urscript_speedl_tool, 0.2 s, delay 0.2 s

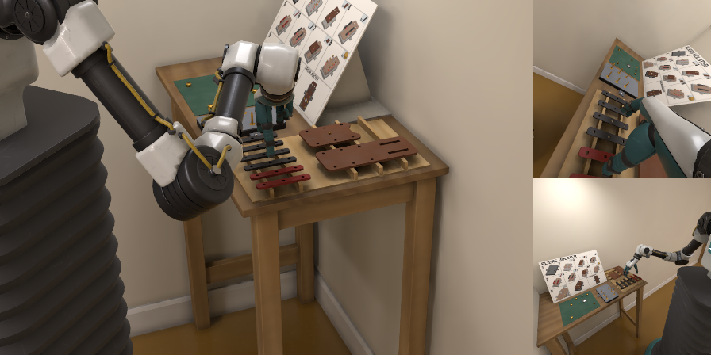R -28 770 1504, 0 100 0, -12 0 99, 95, tips 15 -9 124, 23 101 125, 6 102 125, -10 41 66, -21 39 60. Base. Camera 851, -2 50 87, 100 4 0

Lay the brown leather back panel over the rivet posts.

speedl(in_tool([-0.177, 0.003, 0.016, 0.00, 0.01, -0.20]), a=5)
rq_move(8)
set_thumb([0.000, 0.000, 0.000])
set_index([0.000, 0.000, 0.000])
set_middle([0.000, 0.000, 0.000])
set_ring([0.000, 0.000, 0.000])
set_little([0.000, 0.000, 0.000])
set_base([0.000, 0.000, 0.00])
